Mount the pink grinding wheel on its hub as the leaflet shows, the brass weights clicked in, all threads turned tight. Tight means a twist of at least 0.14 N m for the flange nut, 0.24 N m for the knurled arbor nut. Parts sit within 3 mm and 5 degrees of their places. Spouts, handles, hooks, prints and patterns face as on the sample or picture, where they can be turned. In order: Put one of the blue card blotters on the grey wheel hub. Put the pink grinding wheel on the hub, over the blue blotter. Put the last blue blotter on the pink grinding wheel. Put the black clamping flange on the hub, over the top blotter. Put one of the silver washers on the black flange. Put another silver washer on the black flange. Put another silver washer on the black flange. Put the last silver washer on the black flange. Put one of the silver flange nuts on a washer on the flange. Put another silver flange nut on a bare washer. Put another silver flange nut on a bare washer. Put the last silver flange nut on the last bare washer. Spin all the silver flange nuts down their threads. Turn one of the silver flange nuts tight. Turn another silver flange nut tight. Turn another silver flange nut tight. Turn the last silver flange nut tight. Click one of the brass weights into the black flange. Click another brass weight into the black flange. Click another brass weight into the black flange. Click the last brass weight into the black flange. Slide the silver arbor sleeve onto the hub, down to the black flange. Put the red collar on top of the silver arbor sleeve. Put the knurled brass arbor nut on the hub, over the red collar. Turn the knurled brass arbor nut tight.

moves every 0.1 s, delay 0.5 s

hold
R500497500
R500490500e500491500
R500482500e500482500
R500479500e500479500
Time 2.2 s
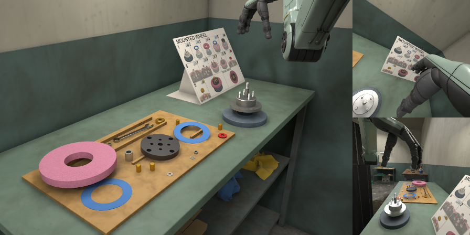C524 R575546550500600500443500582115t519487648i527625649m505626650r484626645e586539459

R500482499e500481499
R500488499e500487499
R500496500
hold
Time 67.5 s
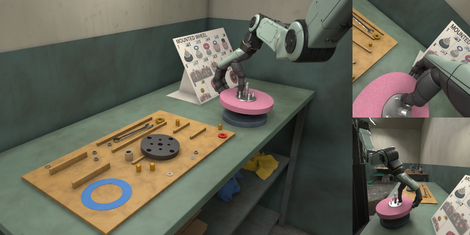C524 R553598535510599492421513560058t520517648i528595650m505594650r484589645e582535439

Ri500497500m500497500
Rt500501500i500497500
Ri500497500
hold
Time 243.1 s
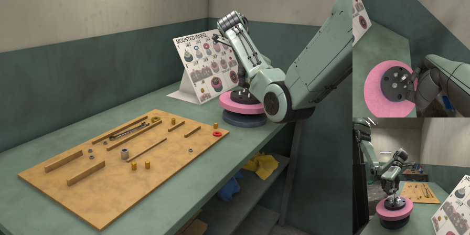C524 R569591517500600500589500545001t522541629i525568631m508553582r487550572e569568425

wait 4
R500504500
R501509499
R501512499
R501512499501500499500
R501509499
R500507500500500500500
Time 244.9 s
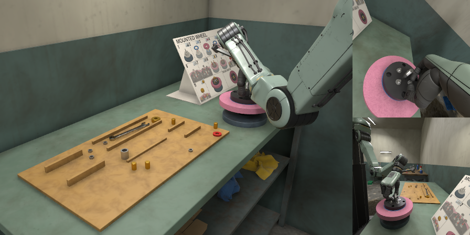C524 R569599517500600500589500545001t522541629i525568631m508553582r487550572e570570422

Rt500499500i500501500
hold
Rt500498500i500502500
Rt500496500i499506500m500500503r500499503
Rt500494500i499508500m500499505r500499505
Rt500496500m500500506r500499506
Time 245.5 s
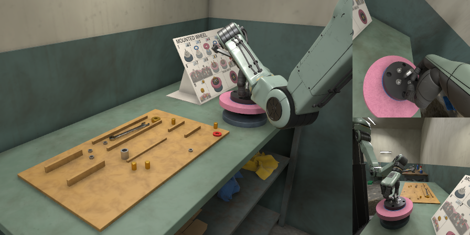C524 R570599517500600500589500545001t522541629i525568631m508553582r487550572e571570422

Rt500499499m500500505
hold
Rr500500501
Rr500500501
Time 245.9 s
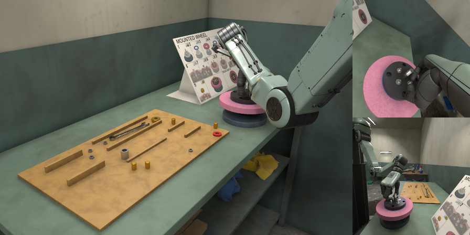C524 R570599517500600500589500545004t522539629i525571631m508553582r487549573e571570422

hold
hold
R500493500t500499500i499501499
R499486499
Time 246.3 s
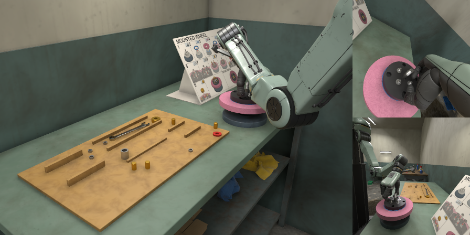C524 R569599517500600500589500545010t522535629i524577631m508553588r487548578e571570422

R493480497500497500500i500501500
R486478494500493500500
R474487489500489500500
R463500484500484500500
R459506482500482500500
R459507482500482500500
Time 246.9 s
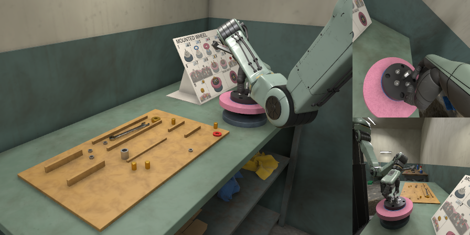C524 R569595516500600500589500546011t522535628i523578630m508553589r487548579e570569423

R460507482500482500500
R460508482500482500500
R460508482500482500500
R459507482500482501500
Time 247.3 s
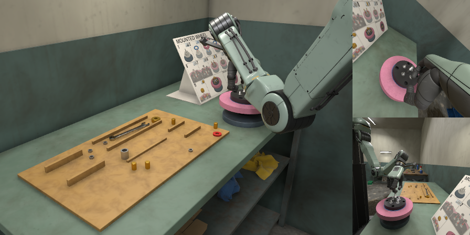C524 R558591512500600501580499560011t522535628i524578631m508553589r487548579e567571419

R459508482500482501500
R460508482500482501500
R460508482500482500500
R460507482500483500500
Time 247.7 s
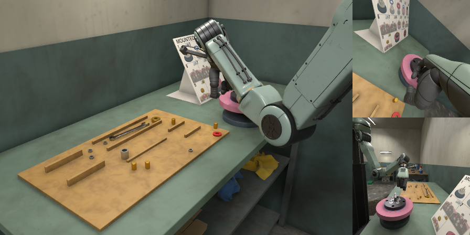C524 R538594503501600501558498582011t522535628i524578631m508553589r487548579e564575410

R460507483500483501500
R459508483500482501500
R460508482500482501500
R460507482500482501500
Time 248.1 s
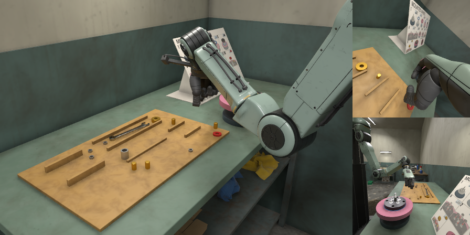C524 R520598495501600502533498594011t522535628i524578631m508553589r487548579e563577403

R460507482500482501500
R460507482500482501500
R460507483500482501500
R460507483500482501500
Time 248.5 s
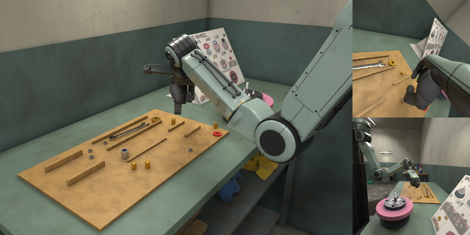C524 R504601488501600502510498600011t522535628i524578631m508553589r487548579e560578399

R459507483500482501500
R460507483500482501500
R460507483500482501500
R460507483500482501500
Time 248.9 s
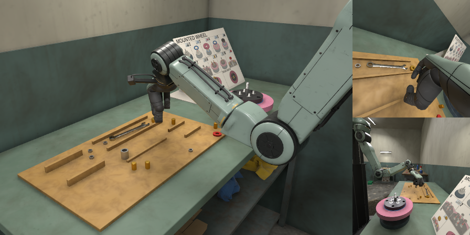C524 R483604479500600502478498598011t522535628i524578631m508553589r487548579e557577397

R460508483500482501500
R460508483500483501500
R461509483500483501500
R465510485500484502500
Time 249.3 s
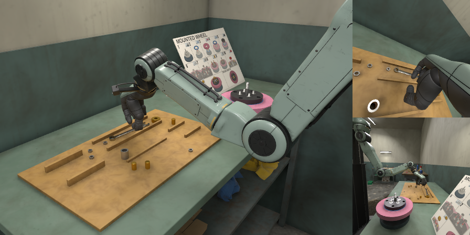C524 R465608471500600502452498588011t522535628i524578631m508553589r487548579e552575397

R475510490500489502500
R487509495500494501500
R495505499
hold
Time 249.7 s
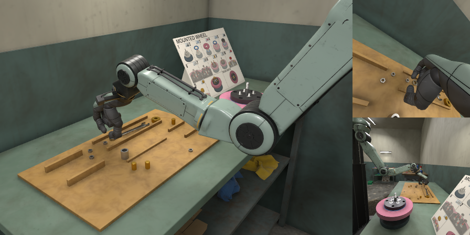C524 R447612463499600502430498571011t522535628i524578631m508553589r487548579e545572398

hold
hold
R500500500
hold
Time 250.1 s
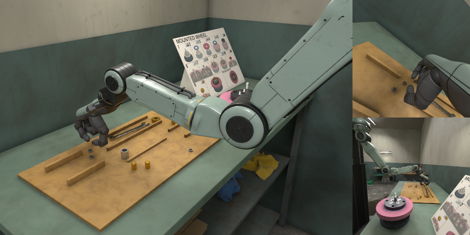C524 R438615458498600502420497560011t522535628i524578631m508553589r487548579e540569399

hold
R499502499
R498505497
R496509496
R496512496499500499500
R498509497
R500505499
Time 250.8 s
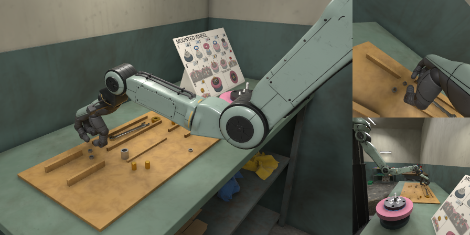C524 R438616459497600502420497560011t522535628i524578631m508553589r487548579e540569399

R500502500
R500501500
R500500500
hold
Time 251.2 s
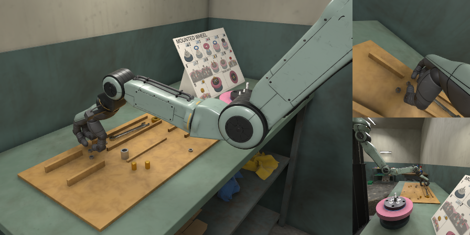C524 R436619457498600502420497560011t522535628i524578631m508553589r487548579e539568399

Rt500501500i500498500
Rt500505500i500495500
hold
Ri500495500
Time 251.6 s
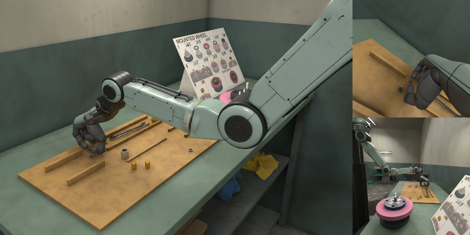C524 R436621457498600501420498560011t522535628i524578631m508553589r487548579e539568399

Ri501495500
Ri501495500
Rt500501500i501495500
Rt500503500i500495500
Rt500504500i500495500
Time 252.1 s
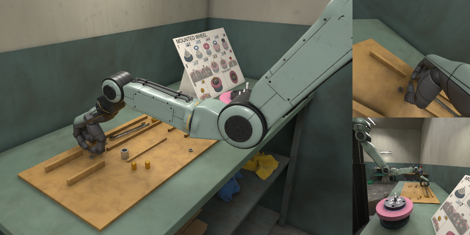C524 R436621457498600501420498560006t522538628i524575631m508553589r487548579e539568399

Rt500499500i500499500
Rt501502499i501497498m500500499r500500499
Rt501503498i501496497m500500496r500500496
hold
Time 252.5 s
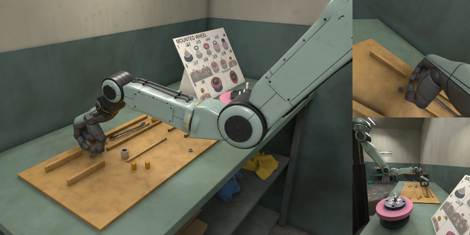C524 R436621457498600501420498560001t522540628i525569631m508553589r487548579e539568399

Rt500505498m500500496r500500496
Rm500500496r500500497
Rm500500496r500500497
Rm500500496r500501497
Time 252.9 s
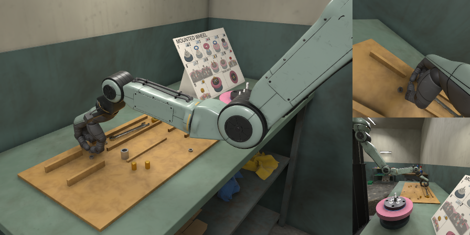C524 R436621457498600501420498560000t522540629i525567631m508553589r487548579e539568399

hold
Rm500500497r500501497
hold
hold
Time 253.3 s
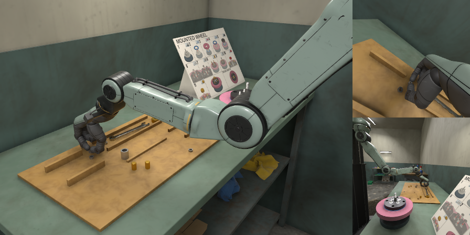C524 R436621457498600501420498560000t522540629i525567631m508553584r487548574e539568399

R501494500m500501499r500501499
R502487501
R507476504
R514468508t501504499i501497499m500500501r500500501
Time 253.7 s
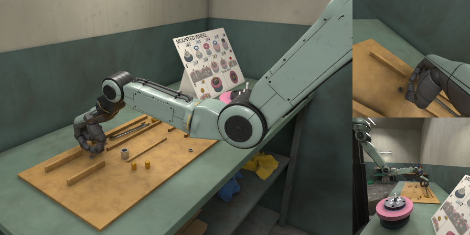C524 R436621457498600501420498560000t522540629i525567631m508553580r487549571e539568399

R524467514500499500500t500503499i500497499m500499502r500500502
R534472520500498500500m500499503
R541479524499498499500t500504498i500496498
R544487525499498499500t501504498m500500501
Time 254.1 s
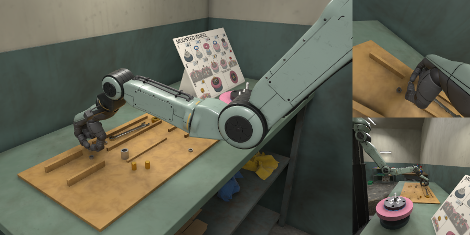C524 R437618457498600501420498560001t522541629i525567631m508554578r487550569e539568399

R544491525500498499500t501505498i501495498m500501499r500500499
R545492526500498499500m500501498
R544492526499498499500
R545493526499498499500r500500499
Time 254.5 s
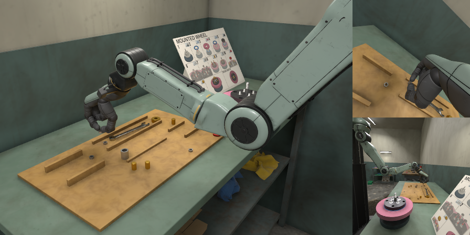C524 R447605463497600502420497559000t522541629i524567631m508553580r487551571e544570401

R545494526500498499500
R544493525500498500500
R544492525500498499500
R545492526499498499500t501504498i501496498
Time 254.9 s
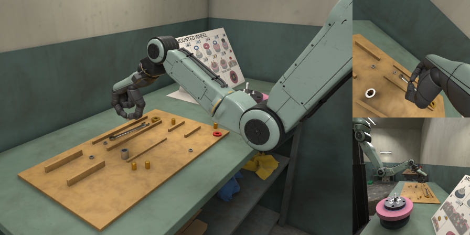C524 R466600474498600502418498557000t522541629i525567632m508553579r487551570e553573404

R545493526499498499500m500500501r500500501
R544493526500498499500r500500502
R544493525500498499500
R544493525500498499500m500499501
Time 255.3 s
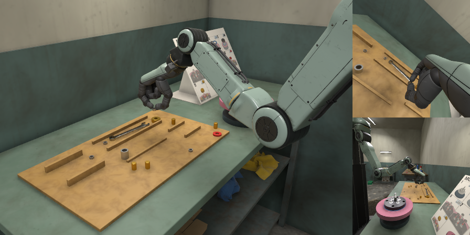C524 R486597485498600501416498554000t522541629i525567632m508554579r487551569e561575408

R544492526500498500500
R544492526500498500500t500505498
R544493525499498499500i500495497m500500499r500500499
R544493525500498499500m500501498
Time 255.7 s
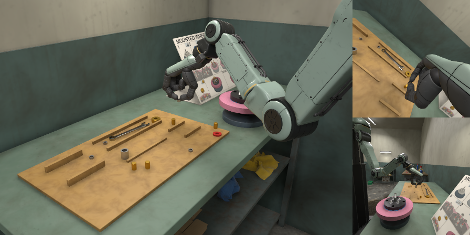C524 R504594495499600500414499552000t522541629i525567632m508554579r487551570e568573415

R544492525500498499500r500500498
R545492525500498499500
R545494526500498499500
R543496525500498499500
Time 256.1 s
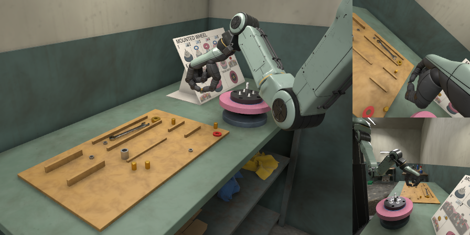C524 R524590507499600501413498549000t522541629i525567632m508553580r486551571e575570423

R540500523
R534505519500499500500
R522509512
R510509506
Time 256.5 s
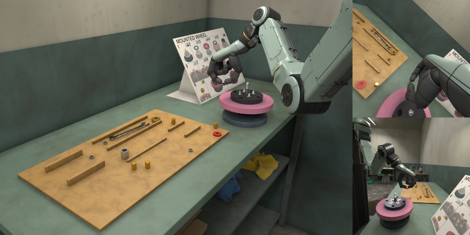C524 R546587520499600500411500545000t522541629i524567632m508554578r487551569e583565432

R503506502501499499500i501496498
Rt501503498i501497498m500499501r500500501
Rm500499502r500499502
Rm500499503r500499503
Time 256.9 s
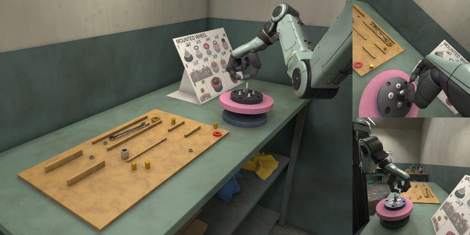C524 R564587530500600499410500543000t522541629i524567631m508554578r487551569e591558441

hold
hold
hold
hold
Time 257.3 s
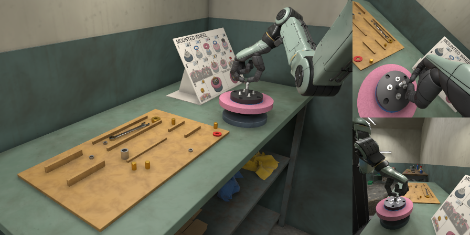C524 R567590531500600500409500542000t522541629i525567632m508553579r487551569e592557441

hold
hold
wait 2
R499504501498501502500
R499509502496501504500
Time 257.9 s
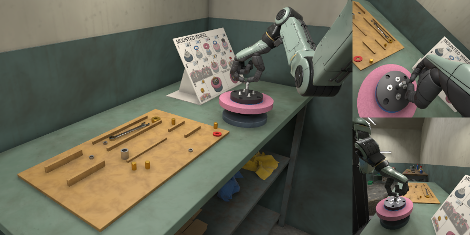C524 R567590531500600500409500542000t522540629i525567631m508552581r487550572e592557441

R500511502495500504500
R500512502496500503500
R500509501498500502500
R500506500
R500505500
R500506500
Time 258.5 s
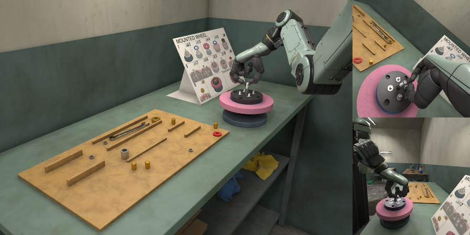C524 R566592532496600496410499543000t522540629i525567631m508552581r487550572e593556442

hold
hold
hold
Rt500502499i500499499
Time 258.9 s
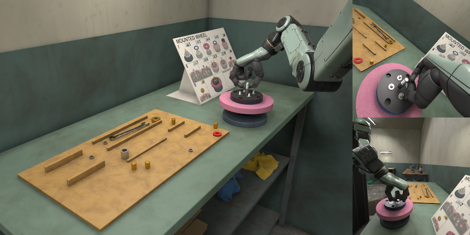C524 R566596532494600493410498543000t522540629i525567631m508552581r487550572e594555443

Rt500501500i500499500
Rt500499500i500501500
hold
Rt500498500i500502500
Rt500498500i500502500
Rt500495500i499506500m500500501r500500501
Rt500496500i499507500m500500504r500499504
Rt500498500m500500506r500499505
Rt500501500m500500506r500499505
hold
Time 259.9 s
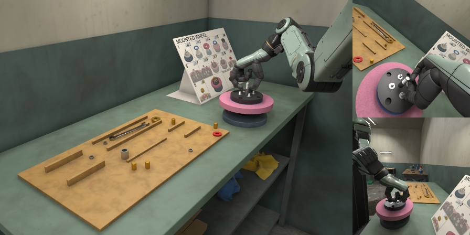C524 R566597532494600493410498543001t522539629i525568631m508552581r487550572e594555443

Rm500500502r500500502
hold
Rr500500501
hold
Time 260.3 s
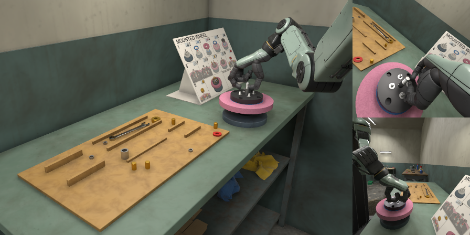C524 R566597532494600493410498543009t522535629i524575631m508552585r487549576e594555443

hold
R499494499t500498500i499503499
R499486499
R498475497
R495470492500499500500
R484483479501496500500
R473500465501493500500
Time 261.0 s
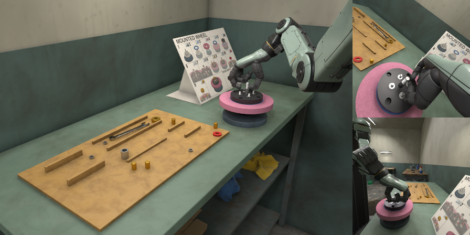C524 R566597532494600493410498543008t522537629i524576631m508552589r487548579e594555443

R468511458500492499500
R468514458500493499500
R469515458501493500500
R470515459501492500500
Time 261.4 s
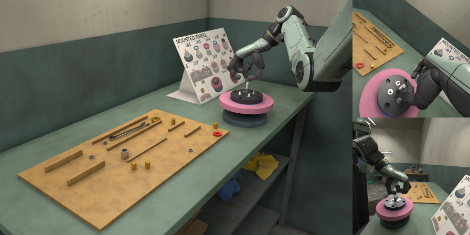C524 R565588530494600493409497542011t522535629i523578630m508552589r487548579e593555443

R470515459500492500500
R469515459500493500500
R469516460501493500500
R470515460501493500500
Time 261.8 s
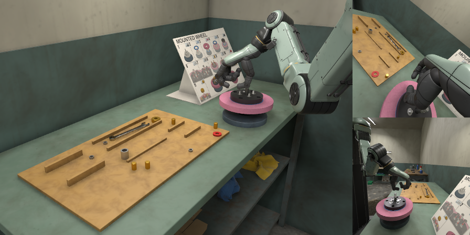C524 R551591511496600495405498531011t522535629i523578630m508552589r487548579e587565432

R470515459500493501500
R470515459500492501500
R470516460501492500500
R471517462501493500500
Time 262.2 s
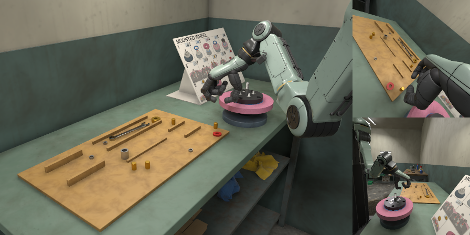C524 R539597495497600497402498522011t522535629i523578630m508552589r487548579e582574418

R475520466501494501500
R479521472501495501500
R487518482
R495513491
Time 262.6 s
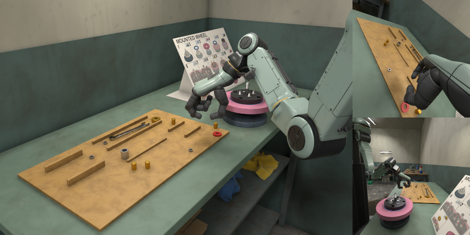C524 R524604475498600498400498509011t522535629i523578630m508552589r487548579e579580404

R499507498500499501500
hold
R500500500
hold
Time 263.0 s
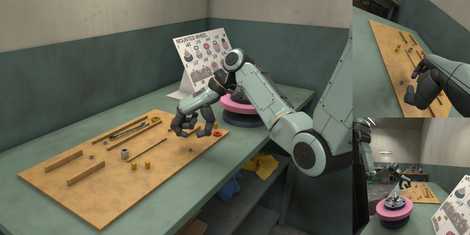C524 R513613461498600500400498500011t522535629i523578630m508552589r487548579e579583393

hold
hold
hold
R500503499
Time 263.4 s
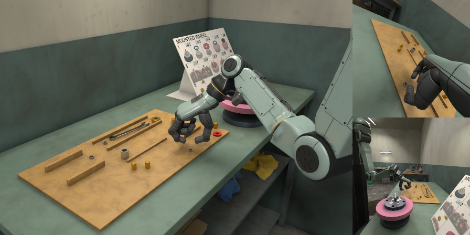C524 R512616460497600500400497499011t522535629i523578630m508552589r487548579e579584390

R500506497
R500510496499499499500
R500512496
R499509498500500500500
R500506500
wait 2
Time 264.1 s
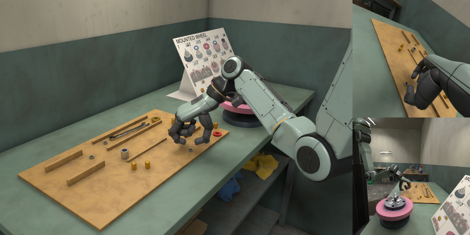C524 R512617459497600500400497499011t522535629i523578630m508552589r487548579e580584389

hold
Rt500503500i500497500
Rt500505500i500495500
hold
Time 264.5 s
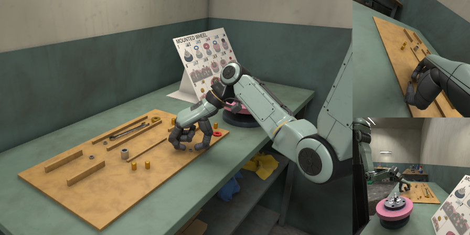C524 R512621458498600499400498499011t522535629i523578630m508552589r487548579e580584388

Ri500495500
Ri500495500
Rt500501500i501495500
Rt500501500i501495500
Rt500503500i501495500
